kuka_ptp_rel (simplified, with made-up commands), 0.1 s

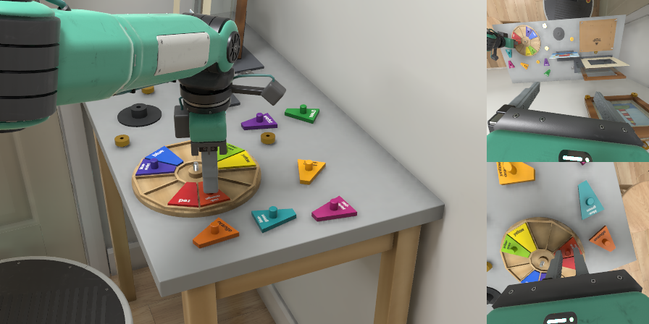R joints 108 59 -123 123 -91 71 65, 466 -287 842, -1 0 -100, -7 -100 0, 23. L joints 138 22 -99 79 -48 107 -120, 516 86 1308, 0 0 -100, 0 100 0, 110. Torso joints 555. Camera 425 -1093 1383, 9 84 -54, 99 -13 -2

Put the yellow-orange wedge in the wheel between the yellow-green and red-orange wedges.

R: PTP_REL {A1 -0.28, A2 -1.42, A3 0.78, A4 -2.03, A5 1.09, A6 0.16, A7 -1.03}
